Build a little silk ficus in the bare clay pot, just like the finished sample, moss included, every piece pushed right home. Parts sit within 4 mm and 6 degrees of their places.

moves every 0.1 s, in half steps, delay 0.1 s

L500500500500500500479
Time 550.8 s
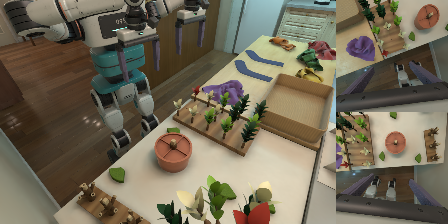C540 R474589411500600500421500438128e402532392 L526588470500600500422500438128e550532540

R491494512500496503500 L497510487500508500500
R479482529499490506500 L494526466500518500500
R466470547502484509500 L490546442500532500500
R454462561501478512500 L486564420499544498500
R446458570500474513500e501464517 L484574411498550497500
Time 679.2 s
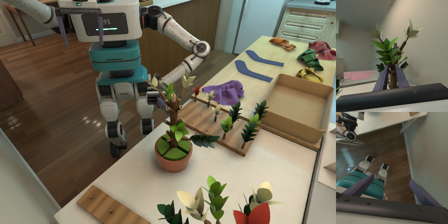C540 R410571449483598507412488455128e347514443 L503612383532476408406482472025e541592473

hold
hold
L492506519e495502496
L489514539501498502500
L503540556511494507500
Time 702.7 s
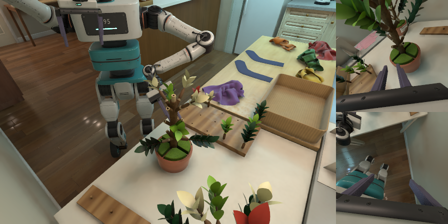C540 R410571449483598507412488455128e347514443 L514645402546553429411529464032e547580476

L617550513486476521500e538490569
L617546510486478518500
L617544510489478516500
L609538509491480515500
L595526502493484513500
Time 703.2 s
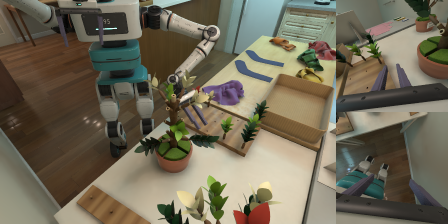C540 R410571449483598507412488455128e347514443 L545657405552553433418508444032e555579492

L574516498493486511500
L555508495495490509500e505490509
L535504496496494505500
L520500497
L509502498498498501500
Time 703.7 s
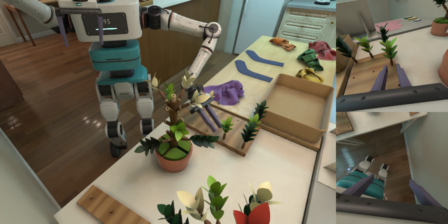C540 R410571449483598507412488455128e347514443 L559660404554553434422500437032e556577496

hold
hold
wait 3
L498500501
hold
hold
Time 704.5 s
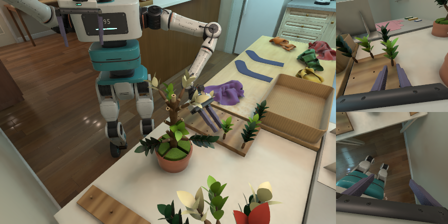C540 R410571449483598507412488455128e347514443 L559660404554553434423500436032e556577496

L510506490
L517512479502502499500
L520516474
L520516474
L516516478
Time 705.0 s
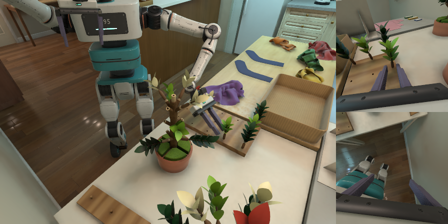C540 R410571449483598507412488455128e347514443 L563663399553553434422501437032e555578493

L515512483
L509508488
L505504494
hold
hold
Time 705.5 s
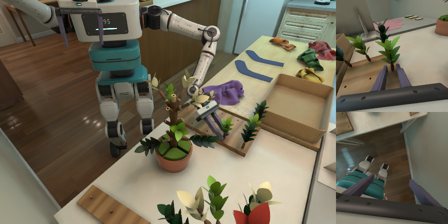C540 R410571449483598507412488455128e347514443 L565665396553553434422500437032e554580491

L500500500500500500468
hold
hold
hold
hold
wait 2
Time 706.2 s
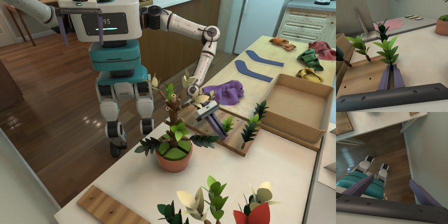C540 R410571449483598507412488455128e347514443 L565665396553553434422500437011e554580491

hold
L500492500
L500482500
L500468500
L493460501502500499500
L452458504507506489500e502484496
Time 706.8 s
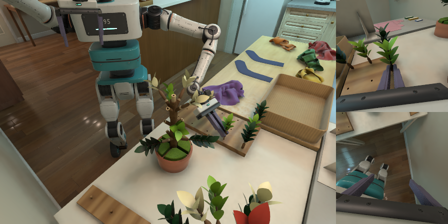C540 R410571449483598507412488455128e347514443 L565659396553554435422501437011e555577493

L408460506511514479500e493494475
L382470505513518475500e484506457
L375478506515518473500
L374482507515518473500
L374482504515520473500
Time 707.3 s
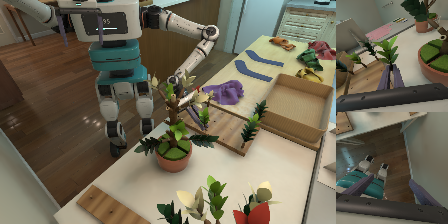C540 R410571449483598507412488455128e347514443 L535651398554550433416526452011e550579482

L376474497512520473500e447520422
L377464489509518473500e438516417
L386450477506516475500e432508419
L395436465503514478500e435496426
L409422454501512479500e434482432
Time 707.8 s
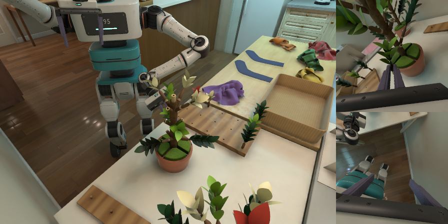C540 R410571449483598507412488455128e347514443 L503639394554542427419549469011e534582461

L421414445498508478500e436472438
L435406436495506481500
L450404435495504481500
L469412438496500482500
L487426444496498482500e465460474
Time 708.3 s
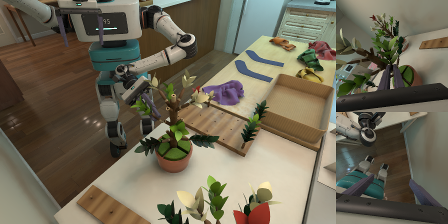C540 R410571449483598507412488455128e347514443 L487615377558530424428563471011e518574447

L502450458496498485500
L513472472499498488500
L513486485
L508494491
L505498496500500500500
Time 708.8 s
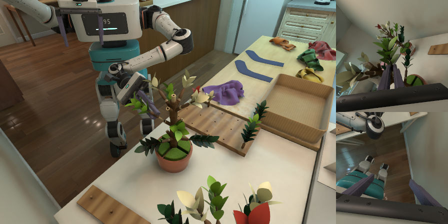C540 R410571449483598507412488455128e347514443 L489607370561524425434569469011e515569445

L502500499
hold
hold
L500502503500500497500
L496504505499500496500
L494506505498502494500
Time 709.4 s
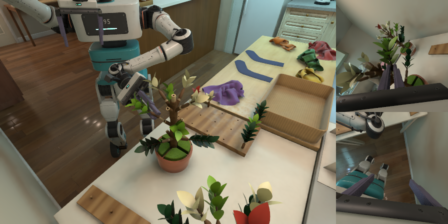C540 R410571449483598507412488455128e347514443 L489607370562523425436570469011e515569445

L495506504499502496500
L498504504500500497500
hold
L501502502
L506504501
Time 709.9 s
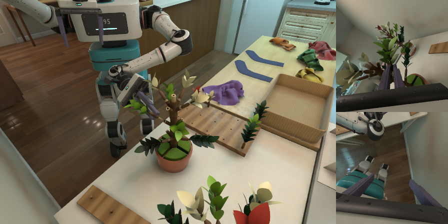C540 R410571449483598507412488455128e347514443 L488608371562521424437571469011e514570445

L508506501
L508508501
L508508501
L508508501
L508508501
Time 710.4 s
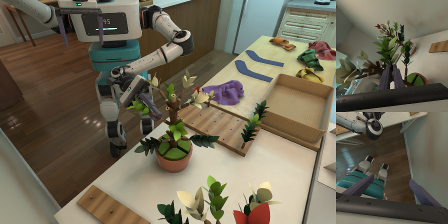C540 R410571449483598507412488455128e347514443 L490610371562521424437571469011e516571446

L508508501
L508508501
L508508501
L508508501
L508508501
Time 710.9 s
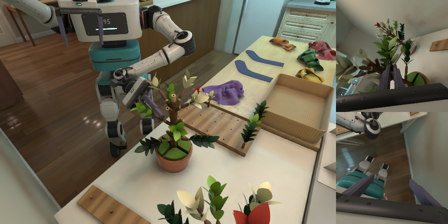C540 R410571449483598507412488455128e347514443 L493612372562521424437571469011e517572447

hold
hold
hold
L503504500500500500514
hold
hold
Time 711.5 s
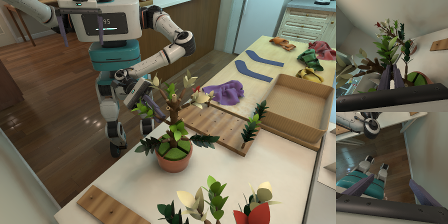C540 R410571449483598507412488455128e347514443 L493612372562520424438571468011e518572447

hold
hold
hold
hold
hold
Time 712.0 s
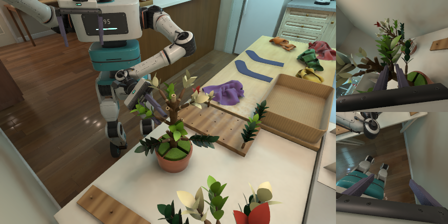C540 R410571449483598507412488455128e347514443 L493613372562521424437571469025e518572447

L490496513
L479496529501500502500e491494495
L484520551502498509500
L502548567502494519500
L538570565501490524500
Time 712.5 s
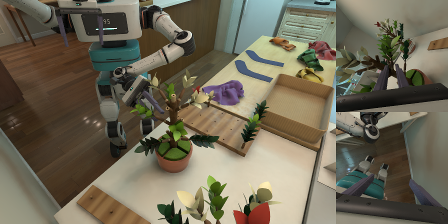C540 R409571449483598507412488455128e347514443 L491616380561524425434569469025e519575448

L569576553499486528507
L590574541498484527500e569522556
L603564531497482525500e569508560
L611556525497480525500e569502566
L612552524495480526500e567498570
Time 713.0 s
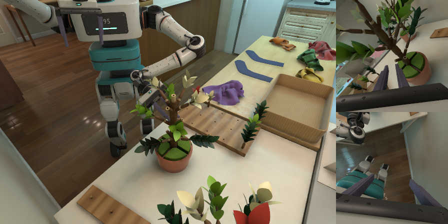C540 R410571449483598507412488455128e347514443 L512634392564539433425550457032e537581463

L613546521494480525500e561494572
L614544520494482522500e552490571
L614542520494482522500e547486570
L614542523493482523500e540486568
L614538520492482522500e534486563
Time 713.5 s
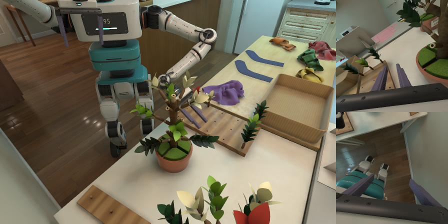C540 R410571449483598507412488455128e347514443 L544647398565550443425530441032e551578482

L616536519492482522500e527486558
L616534519492482522500e522484551
L615530517492482522500
L602522514492484519500
L585514512492488516500
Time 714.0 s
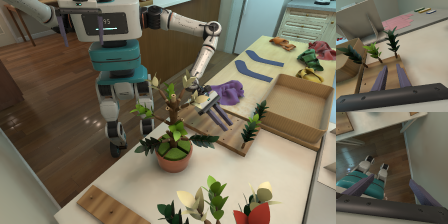C540 R410571449483598507412488455128e347514443 L576656403563558449432510427032e557574495

L563508506493490513500
L545504503495494509500
L526502500498496504500
L514500502498498501500
hold
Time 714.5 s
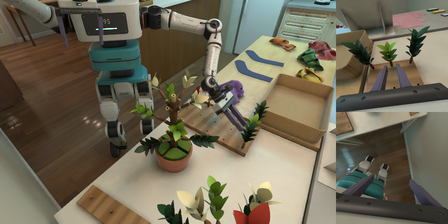C540 R410571449483598507412488455128e347514443 L589658404561562451437500422032e557574498

hold
L500502500
hold
L502502499
L507510492
